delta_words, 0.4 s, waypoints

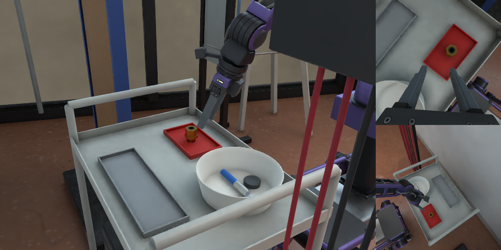R 52 389 771, -33 94 12, 45 5 89, 50. Camera 1273, 0 47 88, 100 -1 0

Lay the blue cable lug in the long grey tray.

R right 35 down 1 near 71 tipnear 2 cw 17 tipleft 1 close 13
